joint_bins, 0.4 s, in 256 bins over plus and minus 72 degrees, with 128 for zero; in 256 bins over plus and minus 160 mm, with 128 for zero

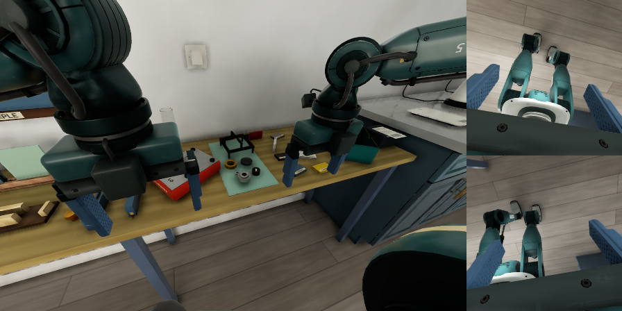R joints -4 129 21 128 -50 77 -138, 310 -277 260, 0 0 -100, 0 -100 0, 110. L joints 111 20 -73 116 -62 102 -79, 286 30 296, 0 0 -100, 0 -100 0, 110. Torso joints 450. Base. Camera 112 -28 493, 78 -27 -57, -33 -94 0

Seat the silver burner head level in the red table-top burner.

128 128 128 128 128 128 128 255 128 128 128 129 128 128 128 255 128 201 81 122
